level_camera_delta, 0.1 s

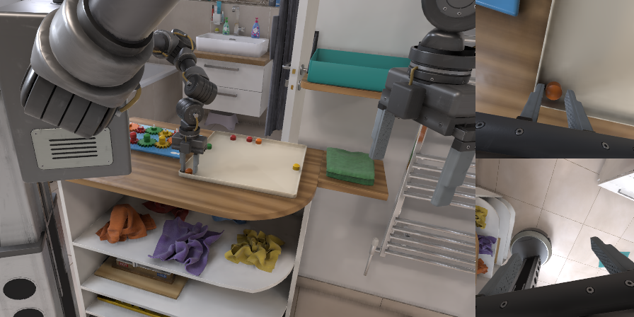R 233 205 400, 0 100 0, 28 0 -96, 110. L -131 591 1080, -1 100 0, 97 1 -23, 34. Base. Camera 619, 3 45 89, 100 -6 0

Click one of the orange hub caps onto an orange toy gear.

R500500500 L499509501500500500500 B500500500
